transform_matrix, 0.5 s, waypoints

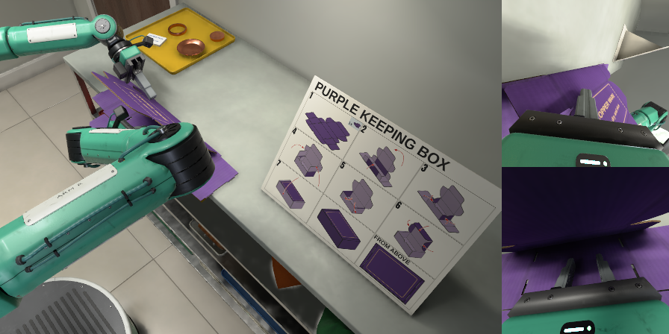R 599 31 17, 88 0 -48, 0 -100 0, 42. L 654 126 65, -3 -85 -52, 1 -52 85, 0. Base. Camera 267 -668 802, 43 45 -78, 72 -69 0
right matrix: 0.479 -0.002 0.878 0.599 -0.001 -1.000 -0.002 0.031 0.878 0.000 -0.479 0.017; gripper: 0.042
left matrix: 0.999 0.006 -0.032 0.654 -0.024 -0.522 -0.852 0.126 -0.022 0.853 -0.522 0.065; gripper: 0.000
base: 0.000 0.000 0.000

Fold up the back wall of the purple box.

right matrix: 0.501 -0.002 0.865 0.599 0.002 -1.000 -0.004 0.030 0.865 0.004 -0.501 0.009
left matrix: 1.000 0.006 -0.003 0.633 0.003 -0.840 -0.542 0.107 -0.005 0.542 -0.840 0.034
